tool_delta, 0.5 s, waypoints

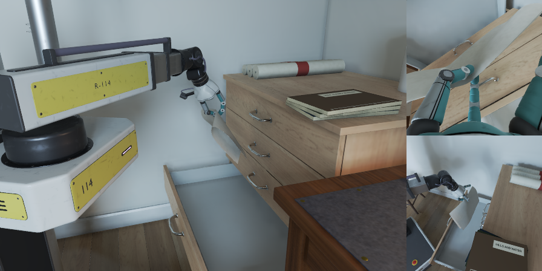R 46 330 1128, 38 86 33, 56 -50 66, 71, tips 0 -9 147, 98 57 126, -8 5 147. Camera 1100, -1 35 94, 100 2 0

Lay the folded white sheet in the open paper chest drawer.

R504473545500500500497t500501500i500500500m503498499
